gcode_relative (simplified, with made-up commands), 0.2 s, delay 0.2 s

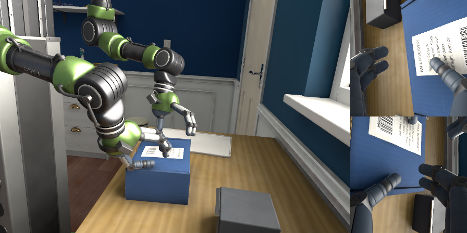R 401 -62 112, 41 70 -58, 57 30 77, 26, tips 0 -20 144, 12 23 147, -12 23 147. L 416 58 127, 60 -40 -69, -76 -4 -64, 62, tips 0 41 146, 12 -38 147, -12 -38 146. Base. Camera 646 -591 378, -34 90 -27, 93 37 6

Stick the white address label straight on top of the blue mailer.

T1 G91 G1 X0.0 Y-0.3 Z-0.1 A0.0 B0.0 C0.0 S32.8
T1 M100 (thumb) 0.0 -1.9 0.4
T2 G91 G1 X-17.3 Y-15.7 Z-0.7 A0.0 B0.0 C0.0 S77.0
T2 M100 (thumb) 0.0 -1.3 0.8
